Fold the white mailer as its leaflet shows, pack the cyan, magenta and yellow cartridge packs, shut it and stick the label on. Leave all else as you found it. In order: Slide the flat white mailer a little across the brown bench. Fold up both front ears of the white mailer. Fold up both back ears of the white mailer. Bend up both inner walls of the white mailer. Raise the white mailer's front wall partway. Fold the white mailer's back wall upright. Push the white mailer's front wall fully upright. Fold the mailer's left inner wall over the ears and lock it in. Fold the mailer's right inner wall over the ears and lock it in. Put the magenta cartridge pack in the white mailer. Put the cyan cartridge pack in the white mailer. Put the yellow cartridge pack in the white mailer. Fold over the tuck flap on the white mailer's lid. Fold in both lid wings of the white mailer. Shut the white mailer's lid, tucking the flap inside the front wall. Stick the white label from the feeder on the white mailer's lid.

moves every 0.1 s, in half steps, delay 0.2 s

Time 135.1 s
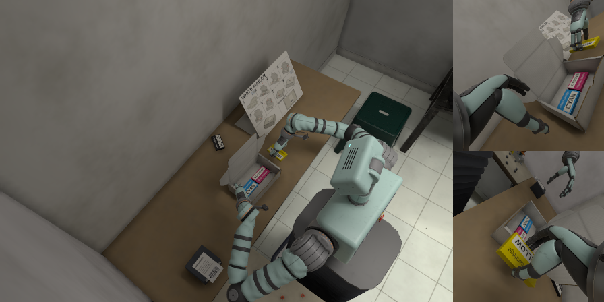C558 R547851461491599510428500430046t513507605i518566606m503567605e633827471 L505835401503596529537526411072t513503605i518418605m503419605e500816297

R428492424499496502500e422506473
R430494425499496502500e422504468
R433496427499496502500
R459496453501496503500
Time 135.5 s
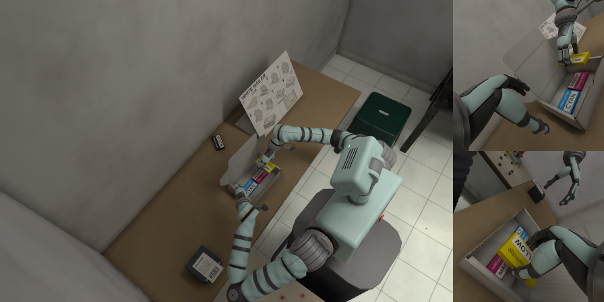C558 R530851444491599509431501428046t513507605i518566606m503567605e615828465 L505834401503596529537526411072t513503605i518418605m503419605e500816297

hold
R502496501499500502500
hold
hold
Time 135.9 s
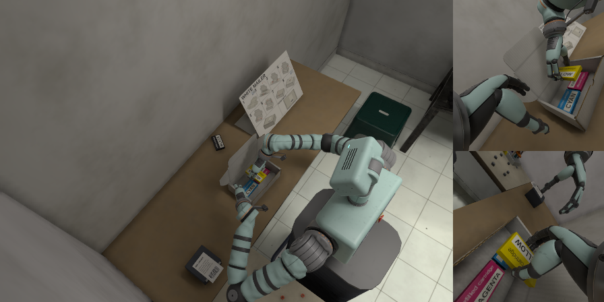C558 R523851436490599510433500426046t513507605i518566606m503567605e609828462 L505835401503596529537526411072t513503605i518418605m503419605e500816297

hold
R502498501 L502496501
R504498502 L504496502
R505498503
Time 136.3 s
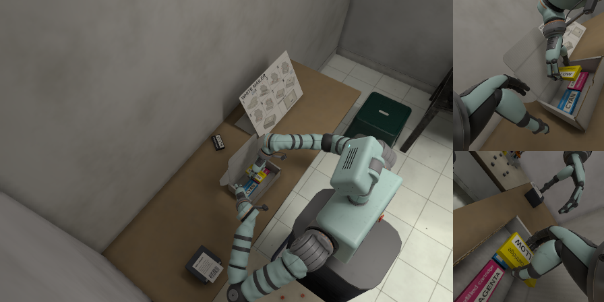C558 R523851436490599509433500426046t513507605i518566606m503567605e609828462 L505834401503596529537526411072t513503605i518418605m503419605e500816297

R504498502
Rt502514499i499491499m501494499
hold
R498512504
